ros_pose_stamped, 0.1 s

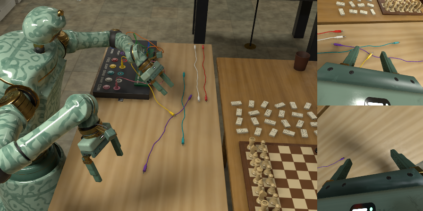R 489 -444 992, 32 -12 -94, -38 -92 -1, 110. L 640 132 888, 72 -29 -64, -37 -93 1, 60. Base. Camera 693 -1248 1840, -5 80 -60, 100 7 1
right_pose: {position: {x: 0.4889, y: -0.4441, z: 0.9923}, orientation: {x: 0.965, y: -0.193, z: 0.173, w: 0.030}}
right_gripper: {position: 0.1100}
left_pose: {position: {x: 0.6403, y: 0.1316, z: 0.8883}, orientation: {x: 0.889, y: -0.166, z: 0.418, w: 0.083}}
left_gripper: {position: 0.0601}
base: {forward: 0.0000, left: 0.0000, turn_left: 0.000}

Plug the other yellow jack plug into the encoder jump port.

right_pose: {position: {x: 0.4887, y: -0.4438, z: 0.9926}, orientation: {x: 0.965, y: -0.193, z: 0.173, w: 0.030}}
left_pose: {position: {x: 0.6459, y: 0.1235, z: 0.8444}, orientation: {x: 0.843, y: -0.237, z: 0.465, w: 0.133}}
